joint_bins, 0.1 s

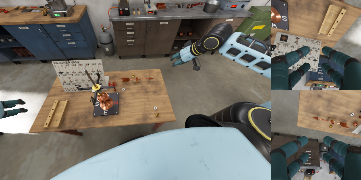R joints 88 101 -82 128 81 -67 -63, 441 -397 423, 51 2 -86, -3 100 1, 27, tips 19 -22 131, 19 22 131, -19 22 131, -19 -22 131. L joints 105 105 -101 126 77 -67 -66, 433 421 397, 50 0 -87, -1 100 0, 21, tips 19 19 131, 19 -19 131, -19 -19 131, -19 19 131. Torso joints 794. Base. Camera 117 -24 781, 51 -18 -84, -34 -94 0

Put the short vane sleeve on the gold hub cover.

126 129 126 126 127 131 126 63 128 128 128 128 128 128 128 128 128 128 128 128 128 128 128 128 128 128 128 49 128 128 128 128 128 128 128 128 128 128 128 128 128 128 128 128
